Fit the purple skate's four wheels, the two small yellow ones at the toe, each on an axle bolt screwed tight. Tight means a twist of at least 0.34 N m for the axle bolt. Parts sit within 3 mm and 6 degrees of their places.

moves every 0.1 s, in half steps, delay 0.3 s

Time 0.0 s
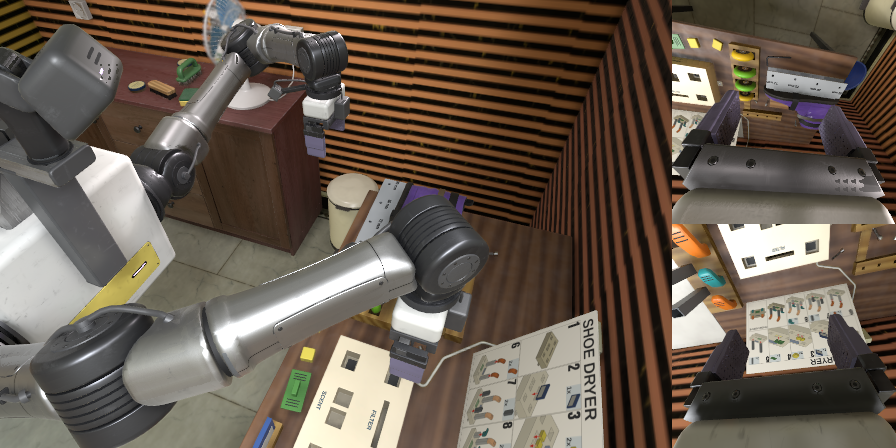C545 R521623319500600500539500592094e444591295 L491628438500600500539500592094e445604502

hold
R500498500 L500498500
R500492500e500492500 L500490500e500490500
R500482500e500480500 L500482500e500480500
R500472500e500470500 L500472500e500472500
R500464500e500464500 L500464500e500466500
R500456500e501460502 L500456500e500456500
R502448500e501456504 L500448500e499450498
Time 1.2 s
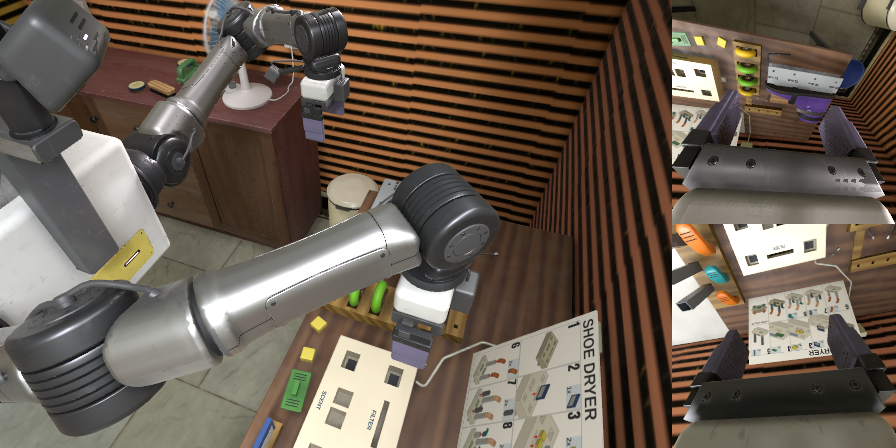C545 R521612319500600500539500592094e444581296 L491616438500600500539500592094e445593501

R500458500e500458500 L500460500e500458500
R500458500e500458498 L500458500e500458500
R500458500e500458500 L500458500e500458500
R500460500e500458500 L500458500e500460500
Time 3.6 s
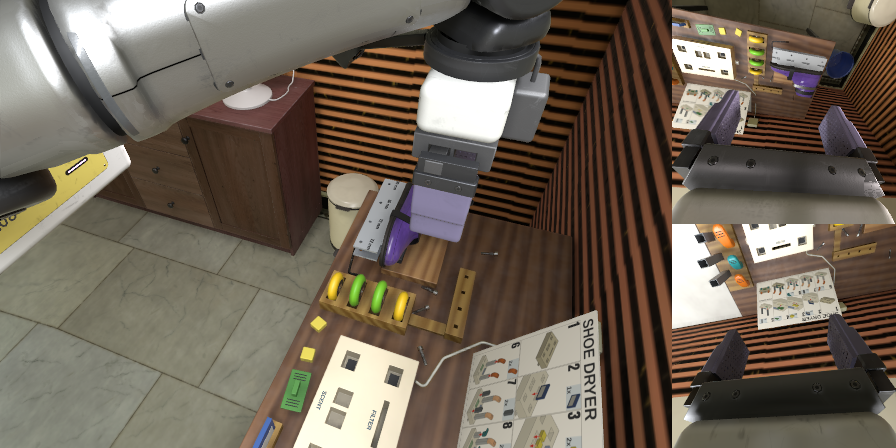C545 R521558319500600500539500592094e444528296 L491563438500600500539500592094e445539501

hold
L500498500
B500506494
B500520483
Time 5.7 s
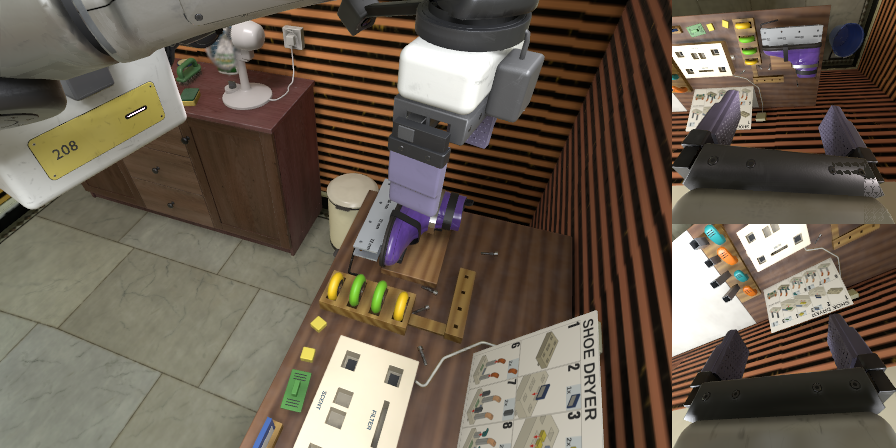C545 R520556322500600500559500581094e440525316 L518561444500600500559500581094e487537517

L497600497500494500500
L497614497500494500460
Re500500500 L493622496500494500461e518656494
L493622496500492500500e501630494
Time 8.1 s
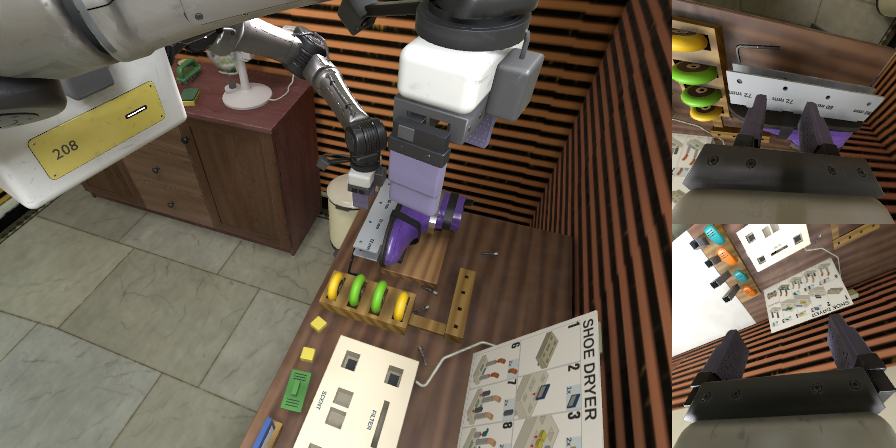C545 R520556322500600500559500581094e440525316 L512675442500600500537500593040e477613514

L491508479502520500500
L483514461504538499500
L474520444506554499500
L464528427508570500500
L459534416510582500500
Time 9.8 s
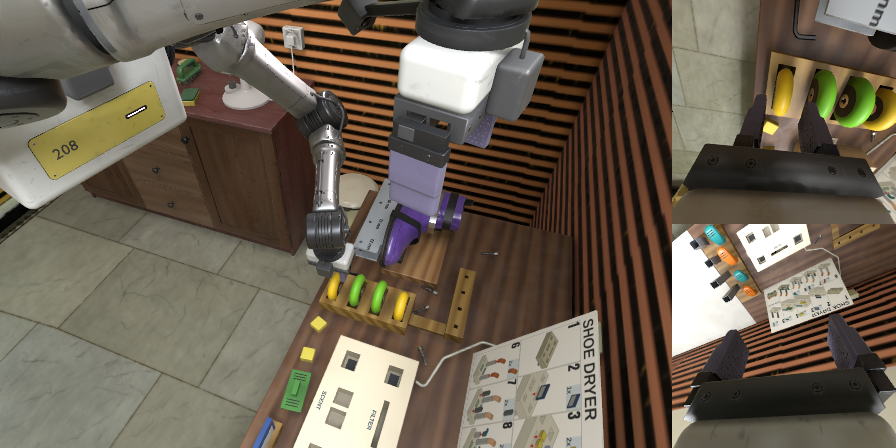C545 R520556322500600500559500581094e440525316 L493696402507598519593500463040e488635474

L500502500
L500510500
L498520500
L497534497
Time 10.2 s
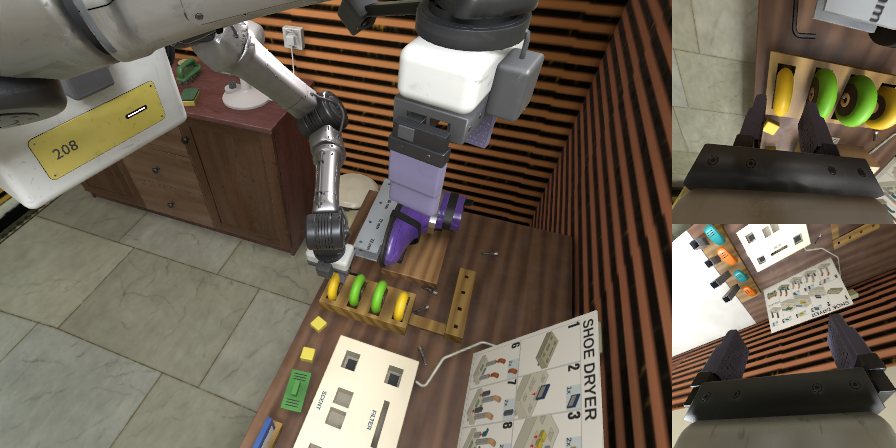C545 R520556322500600500559500581094e440525316 L493696402507598519593500463040e488635473

L497542497
L499534498
L500522498
hold
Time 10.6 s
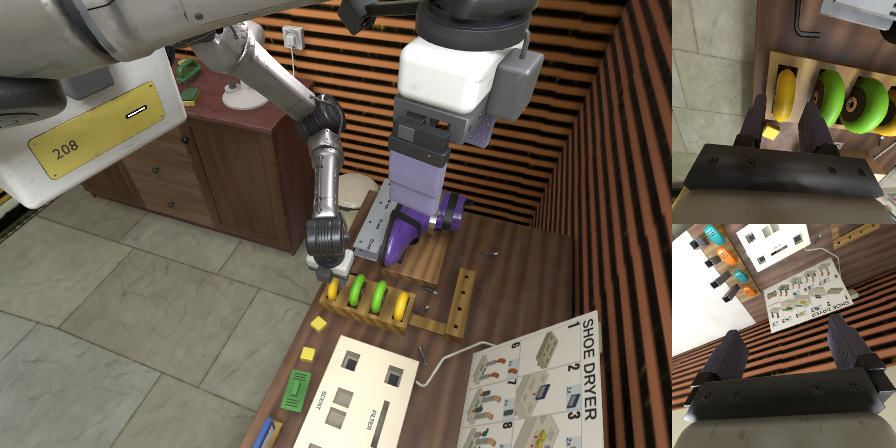C545 R520556322500600500559500581094e440525316 L493701401507598519593500463040e487636472

L500502500
hold
hold
L500500500500500500474
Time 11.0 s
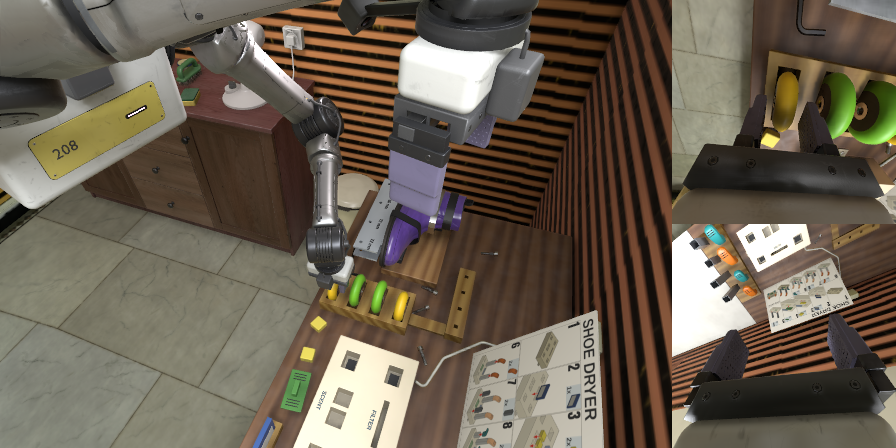C545 R520556322500600500559500581094e440525316 L493705401507598519593500463040e485638471

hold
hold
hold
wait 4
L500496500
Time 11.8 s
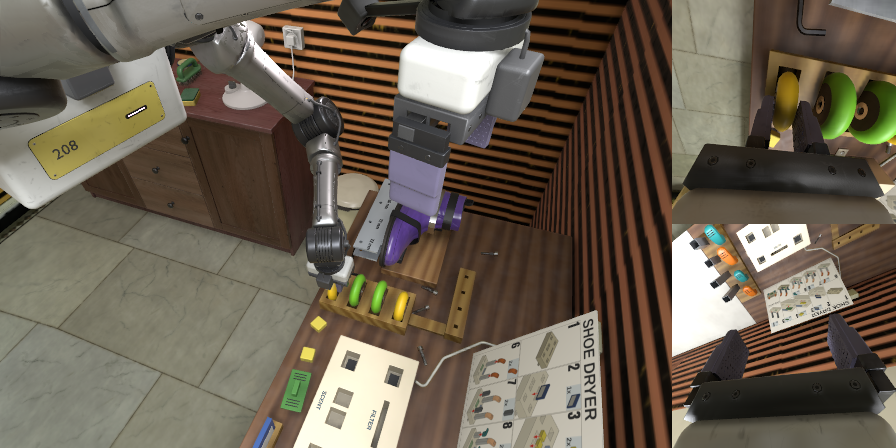C545 R520556322500600500559500581094e440525316 L493705401507598519593500463024e485638471

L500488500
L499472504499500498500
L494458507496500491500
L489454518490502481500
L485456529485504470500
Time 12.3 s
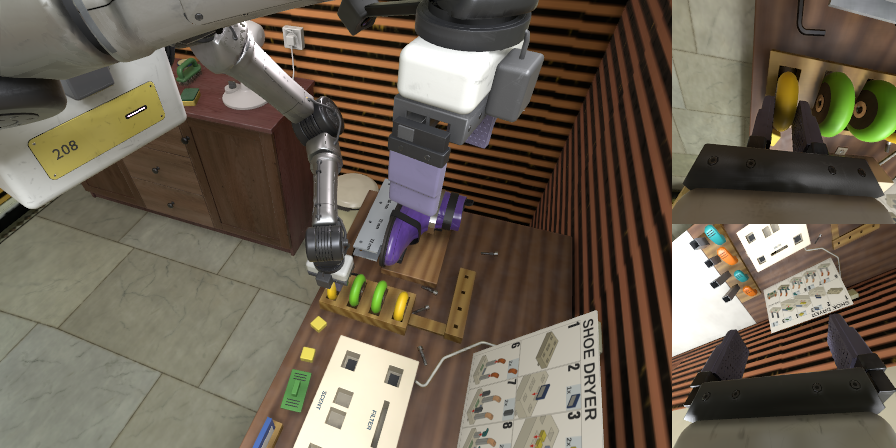C545 R520556322500600500559500581094e440525316 L493703401507598518593500463024e485638471

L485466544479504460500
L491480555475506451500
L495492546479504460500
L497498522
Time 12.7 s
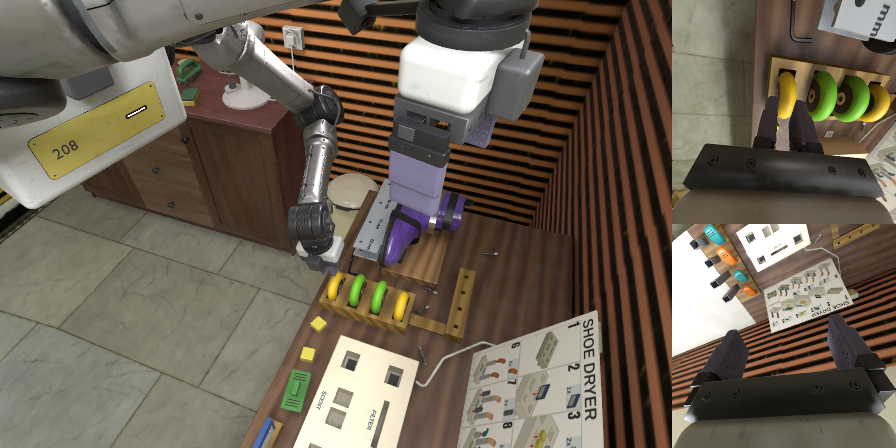C545 R520556322500600500559500581094e440525316 L490694405524597510591481462014e485634479

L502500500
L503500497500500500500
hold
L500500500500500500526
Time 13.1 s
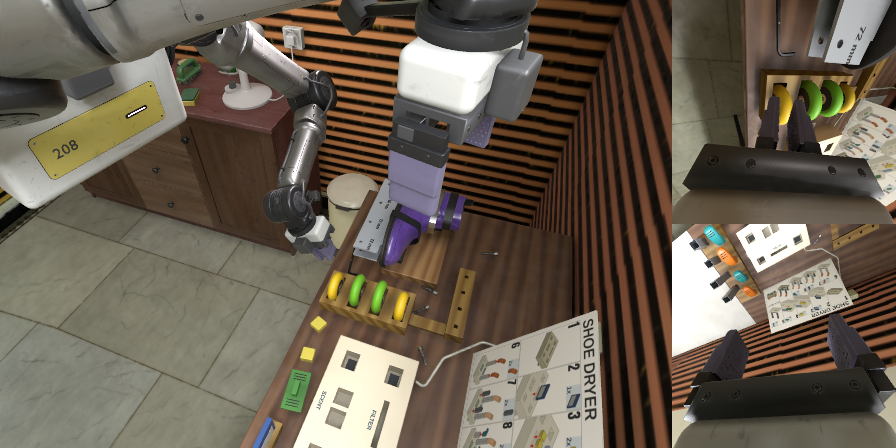C545 R520556322500600500559500581094e440525316 L489692413545589498583458464014e482630492

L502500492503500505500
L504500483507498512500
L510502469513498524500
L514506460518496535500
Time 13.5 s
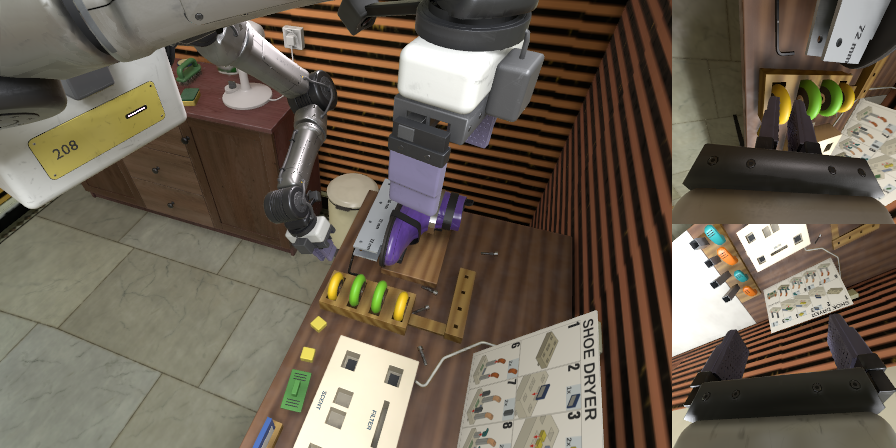C545 R520556322500600500559500581094e440525316 L490692413544590498583458464014e482630492

L512510458519496540500
L509512463520496538500
L503512478516498529500
L501510488510498519500
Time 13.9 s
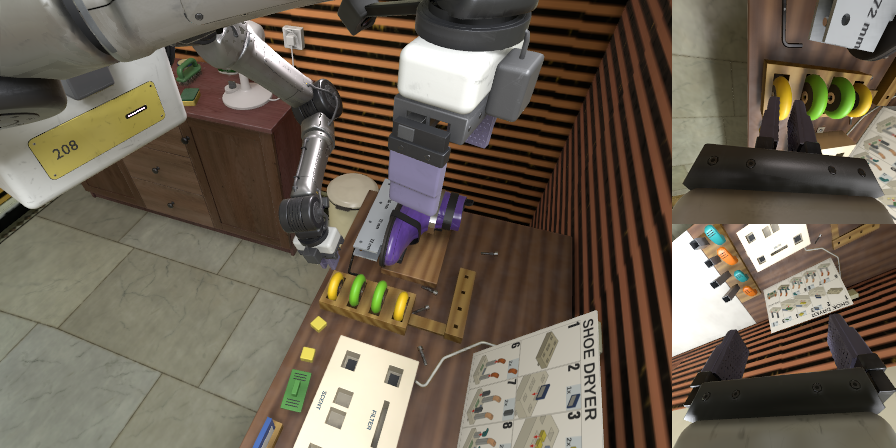C545 R520556322500600500559500581094e440525316 L492693406526596509590479462017e485633484

L499506496504498509500
hold
hold
hold
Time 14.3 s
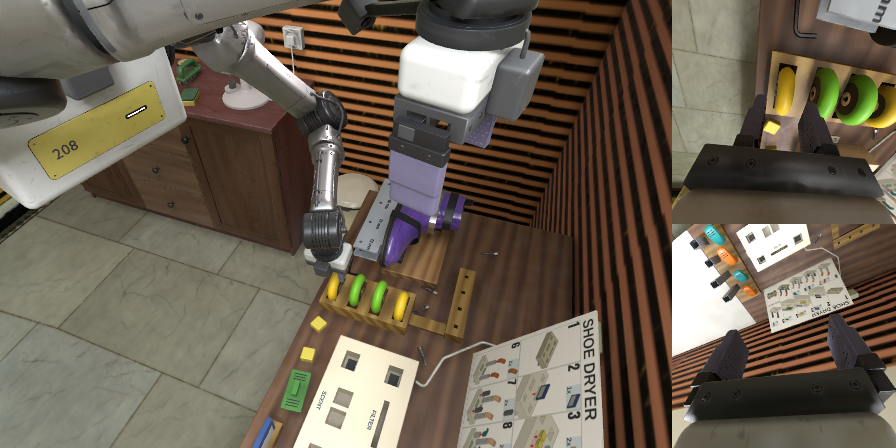C545 R520556322500600500559500581094e440525316 L492695402508598518593500463040e487635474

L501510502
L502522500
L500536500
L500542498
L502534499
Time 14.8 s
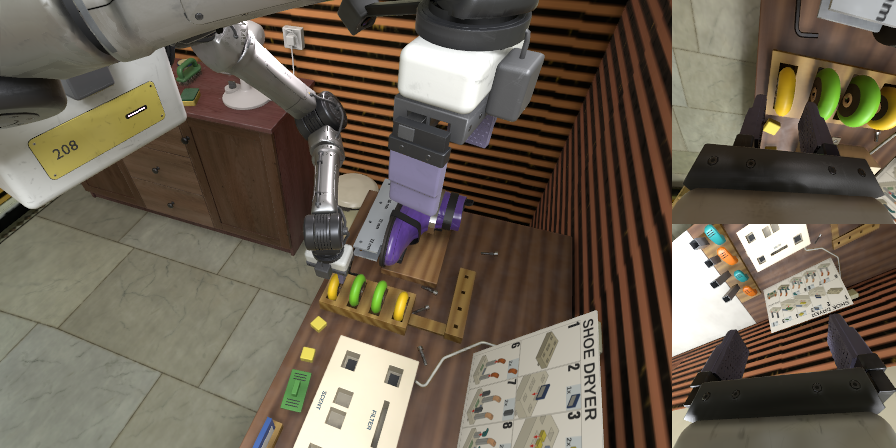C545 R520556322500600500559500581094e440525316 L493697402507598518593500463040e487636473

L502522499
L500510500
hold
hold
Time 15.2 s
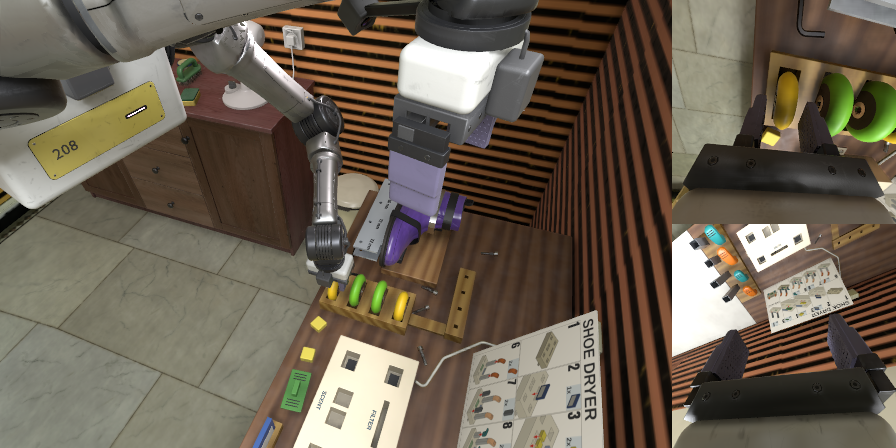C545 R520556322500600500559500581094e440525316 L493704401507598518593500463040e485637472

hold
L500500500500500500474
hold
hold
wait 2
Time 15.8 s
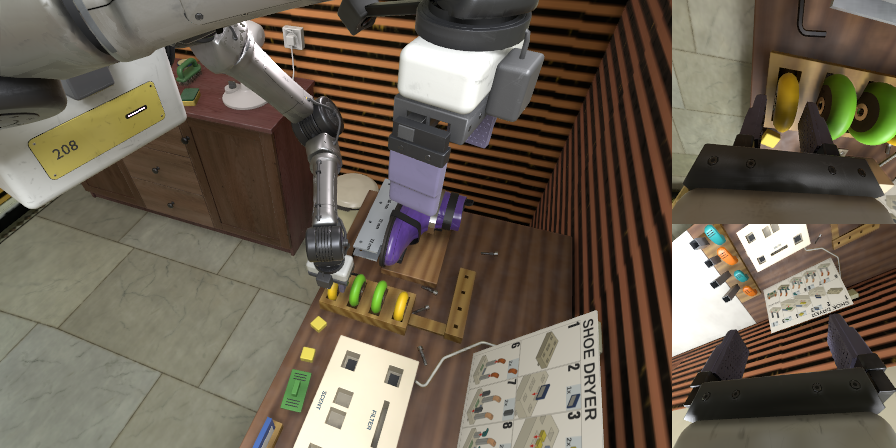C545 R520556322500600500559500581094e440525316 L493705401507598518593500463040e485638472

hold
hold
hold
L500496500
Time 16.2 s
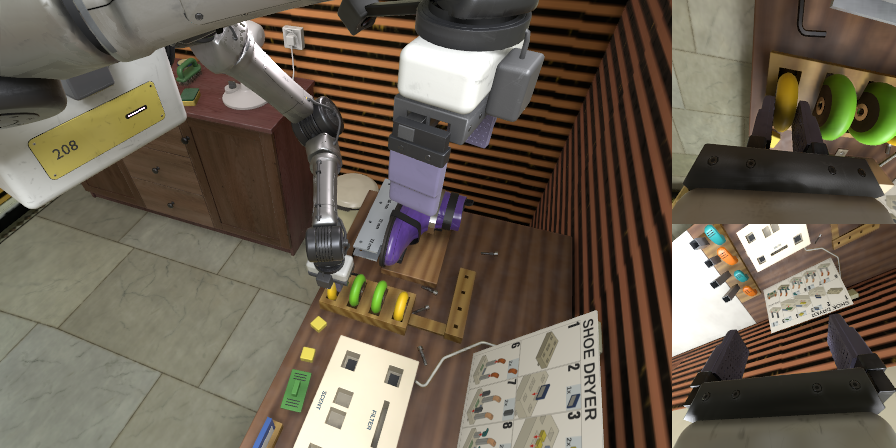C545 R520556322500600500559500581094e440525316 L493705401507598518593500463024e485638472

L500490500
L500478500
L498466501499500498500
L495454505497502489500
L489444512490502481500
L486444523485504470500
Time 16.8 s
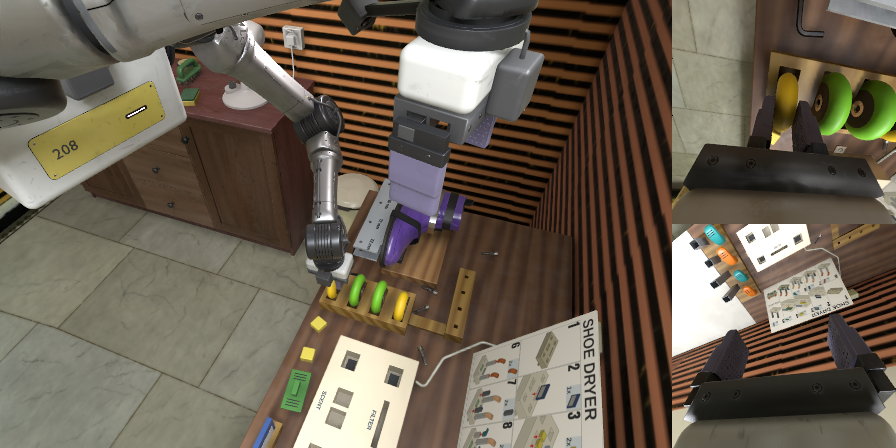C545 R520556322500600500559500581094e440525316 L493702401508598518593500463024e486637472

L485452536481504460500
L489464547476506453500
L496478557473506450500
L506490567473506448500
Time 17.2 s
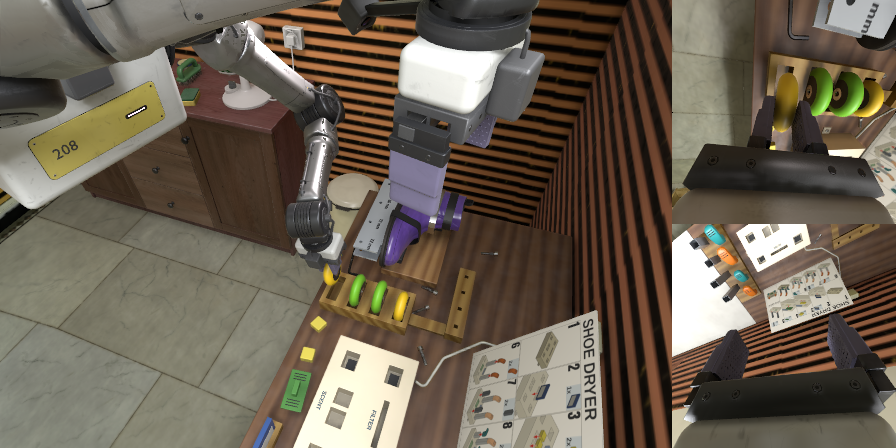C545 R520556322500600500559500581094e440525316 L490691405525596509590481462024e486634479

L513498575473506448500
L514502578472506448500
L516504578472506448500
L518506577474506446500
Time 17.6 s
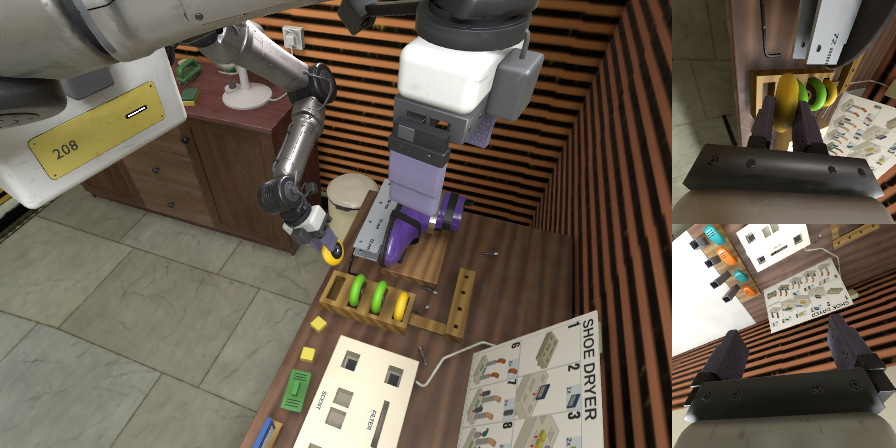C545 R520556322500600500559500581094e440525316 L490687417557581491575443466024e481627496

L519510575474506446500e478482532
L518516568473506448500e480498516
L520526561473506448500
L519534550474506453500
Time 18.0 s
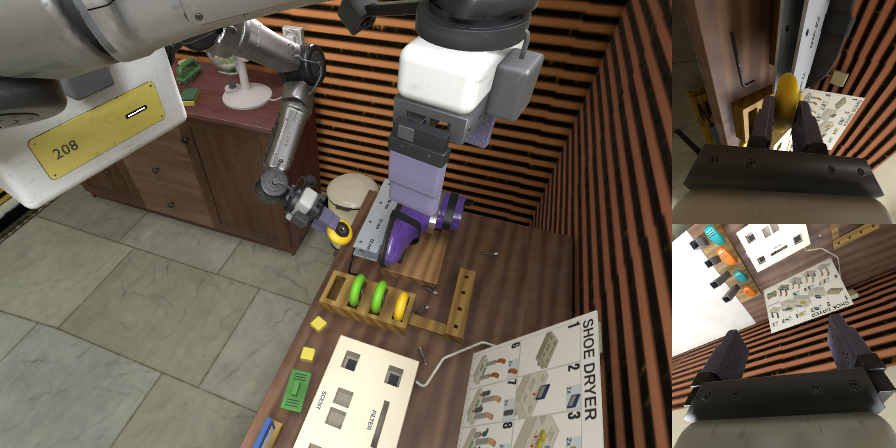C545 R520556322500600500559500581094e440525316 L494688434582551475546414477024e475619510

L518536537479504460500
L515530524484502471500
L509520513490502481500
L504512507494502490500
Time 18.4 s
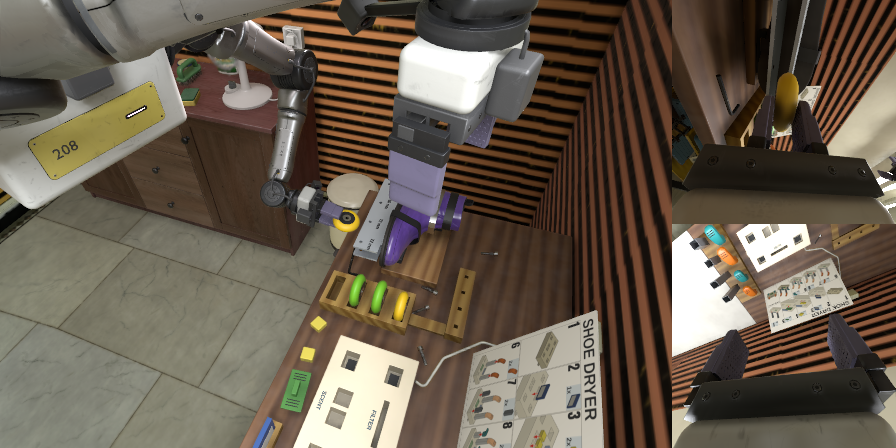C545 R520556322500600500559500581094e440525316 L497694446592514464513401493024e470622511

hold
L502500500
hold
hold
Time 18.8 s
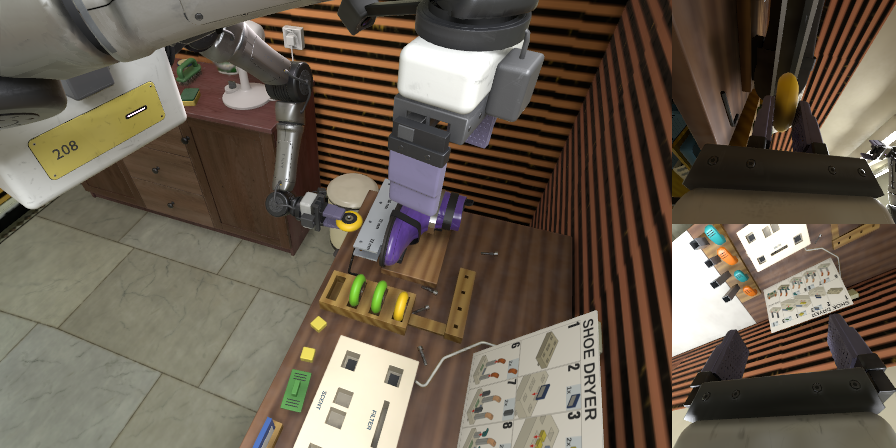C545 R520556322500600500559500581094e440525316 L499699449593500462500400500024e466628507

hold
L507500498
L514500495500498498500
L525500490
L534498486
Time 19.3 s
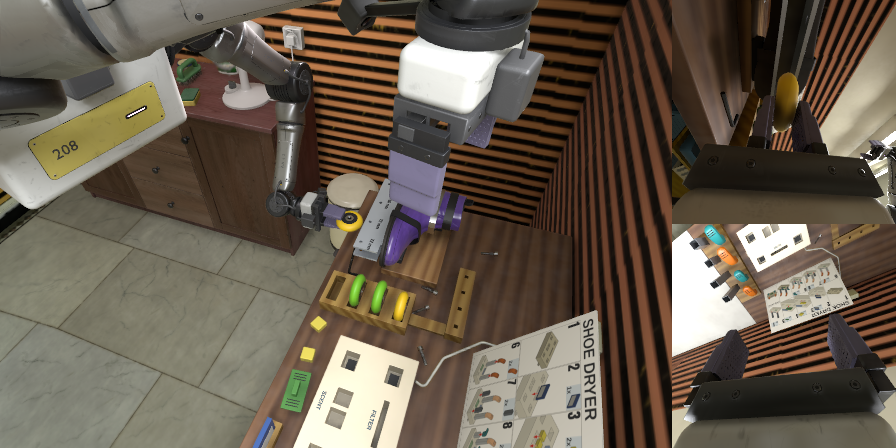C545 R520556322500600500559500581094e440525316 L499699449593501463501400500024e466628507

L541498485
L541498485
L536498486
L528498488
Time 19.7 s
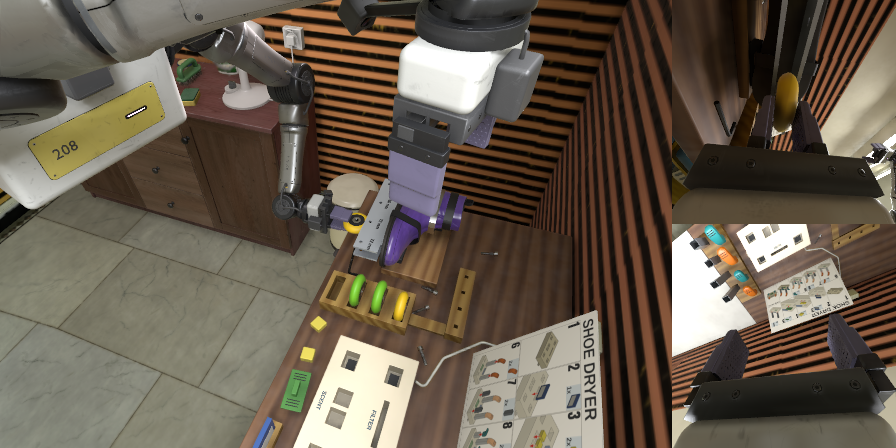C545 R520556322500600500559500581094e440525316 L505699447593500463500400499024e468629506

L518498492
L511498497
hold
L502498500499500498500
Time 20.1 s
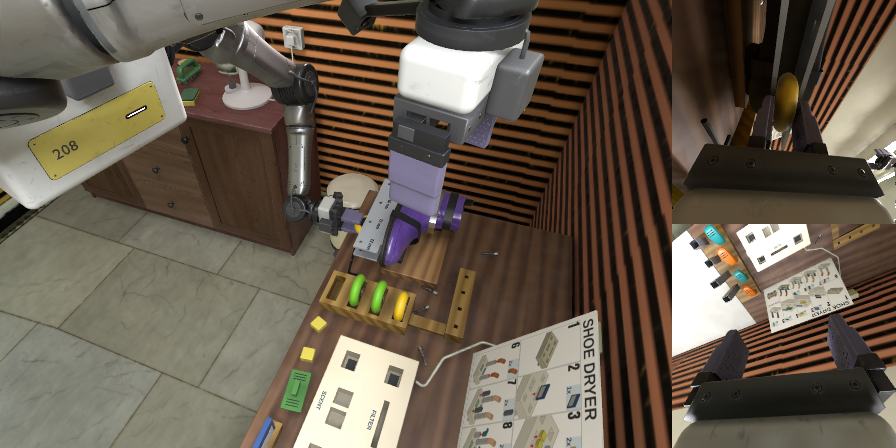C545 R520556322500600500559500581094e440525316 L512699444593501463500400499024e470629504

hold
hold
L500498500500500500510
L500498500500500500508
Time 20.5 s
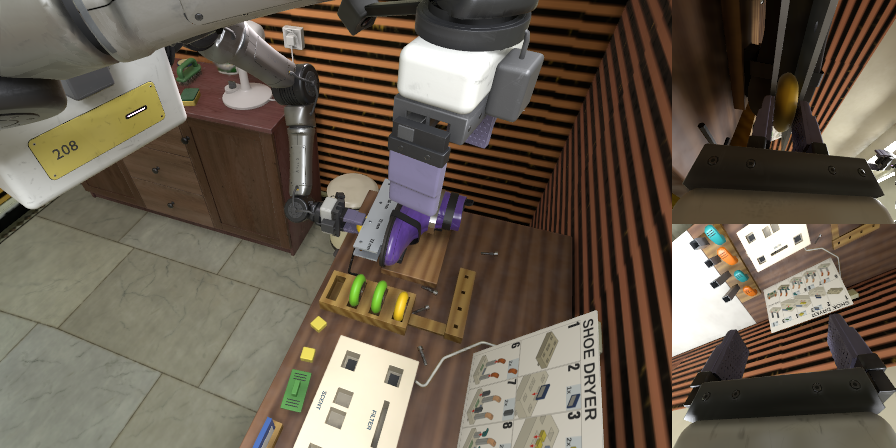C545 R520556322500600500559500581094e440525316 L513699444593500463500400500024e471629503

hold
hold
hold
L500502500
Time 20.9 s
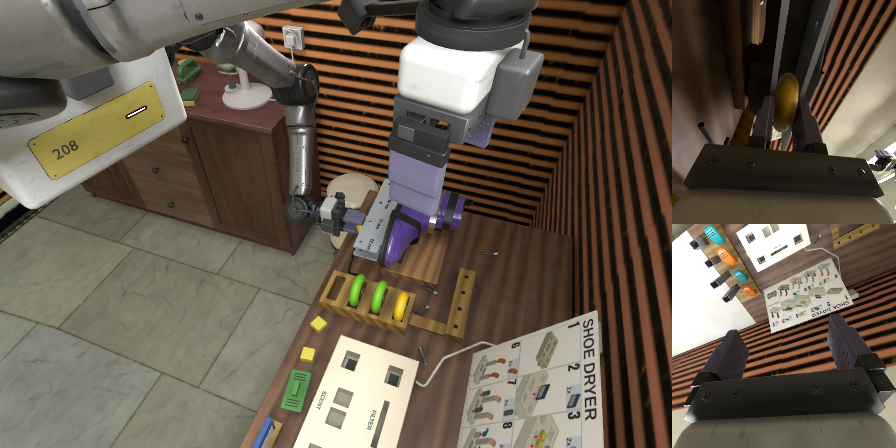C545 R520556322500600500559500581094e440525316 L513699444593501463501400500026e471629504

L496502501
L487500501504500499500
L474502498516502500500
L462506487533502502500
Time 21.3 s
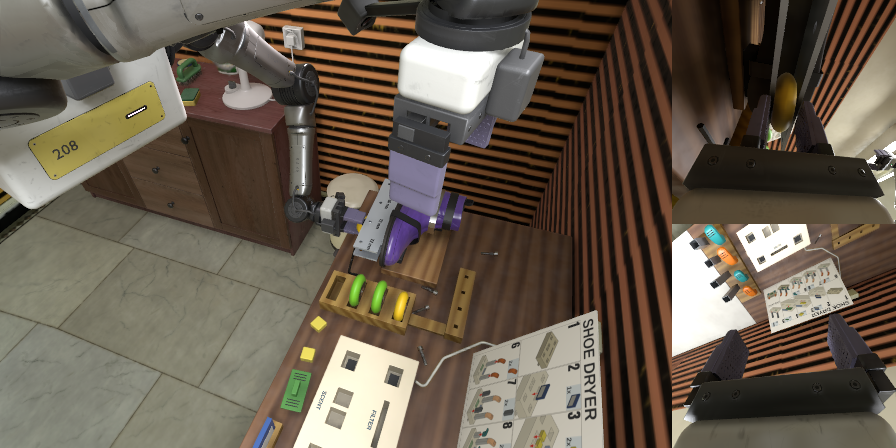C545 R520556322500600500559500581094e440525316 L513699444593500463500400500032e471629504

L458510471555504503500e504496501
L456512452577506504500
L461514439594514504500
L469516435599522506500
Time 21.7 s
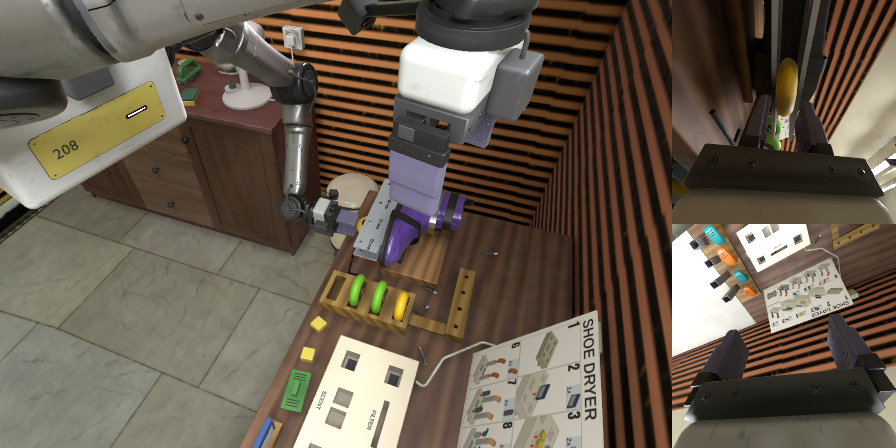C545 R520556322500600500559500581094e440525316 L507699442593507463501401483032e470628505

L479518441601530508500
L491520451599536508500e538498472
L501522461593540508500
L509522473580542509500
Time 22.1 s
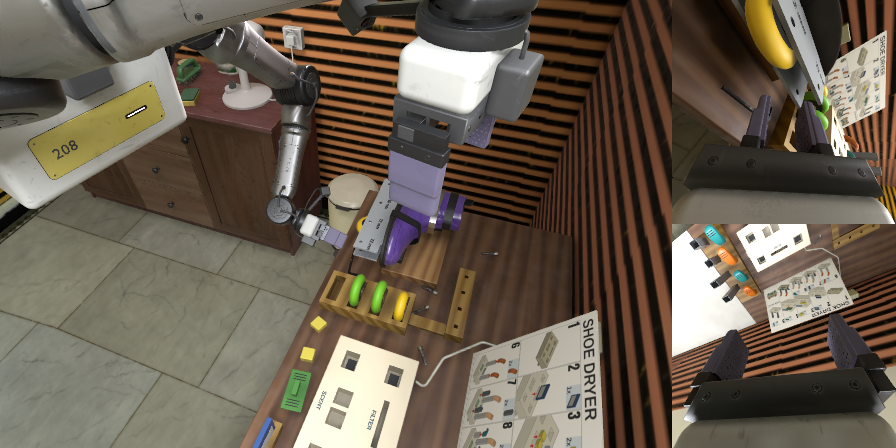C545 R520556322500600500559500581094e440525316 L499702430588535466498433426032e472629503

L510518484561536511500
L510512494539524508500
L505506497522514503500
hold
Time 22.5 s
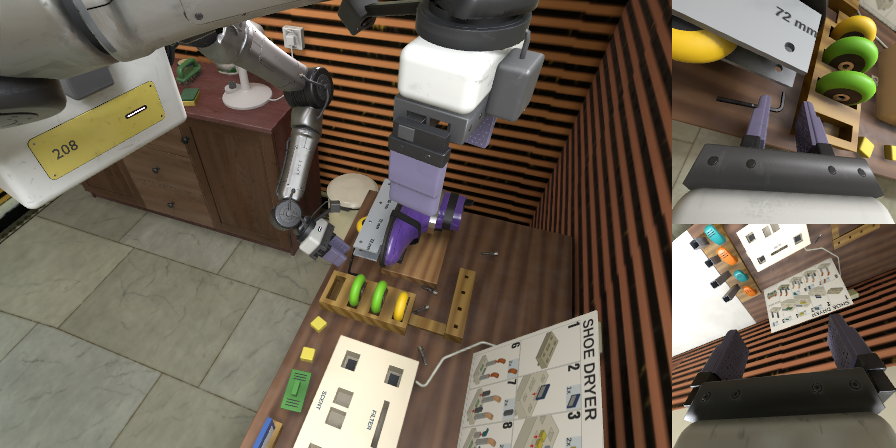C545 R520556322500600500559500581094e440525316 L499707422576559473475487404032e479628497

L500500500
hold
hold
L500500500500500500483
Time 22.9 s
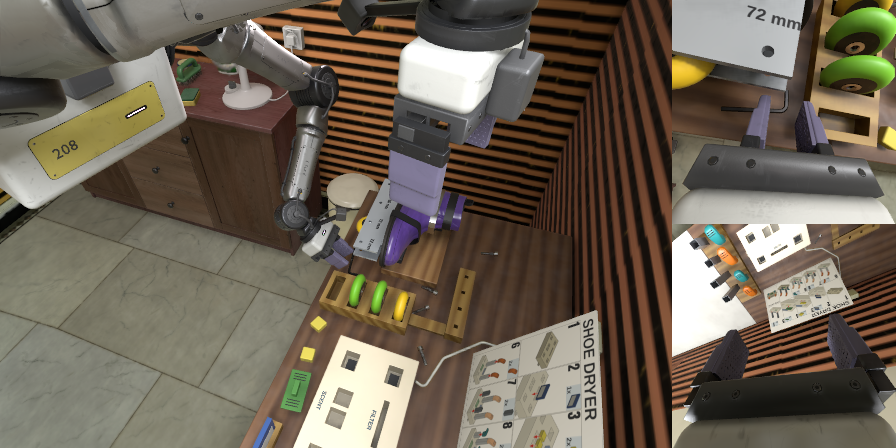C545 R520556322500600500559500581094e440525316 L500708422572565475467500406032e483627495

hold
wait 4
L502502499
L507506496500502500500
L513510491500504500500
